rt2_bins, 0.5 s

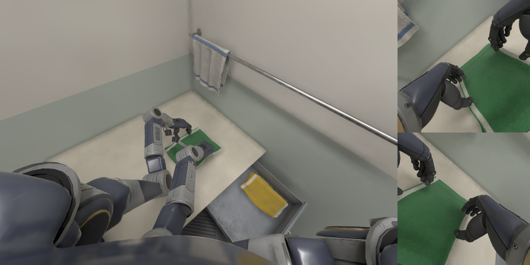R 434 48 874, 9 6 -99, 84 -55 5, 52, tips 15 13 124, 21 80 125, 4 81 125, -13 81 122, -28 83 110. L 533 167 875, -5 -9 -99, -63 78 -4, 51, tips 15 -14 124, 21 -80 125, 4 -80 125, -12 -81 121, -28 -83 110. Base. Head 9 54. Camera 105 13 1527, 57 9 -81, 15 -99 0

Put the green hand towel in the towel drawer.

0 127 119 107 128 128 136 116 128 128 128 128 128 128 128 128 128 128 128 128 128 128 128 130 123 106 128 128 136 118 128 128 128 128 128 128 128 128 128 128 128 128 128 128 128 128 128 128 128 128
